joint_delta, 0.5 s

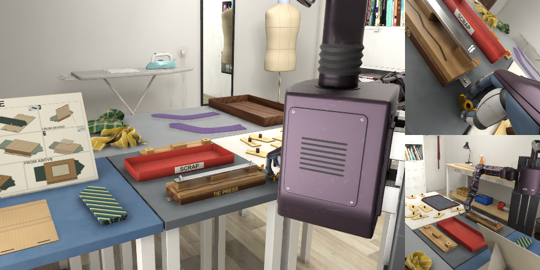R joints 81 112 -114 118 49 -28 42, 299 -465 9, 1 0 -100, 97 -22 1, 11, tips 12 25 104, 20 50 106, 5 48 105, -8 36 49, -18 34 44. Torso joints 610. Base. Camera -66 622 485, 49 -82 -29, -86 -51 0

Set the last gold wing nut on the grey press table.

R500500501500501499500503t500498500i500502500m500502500r500500500l500500500 B500500500
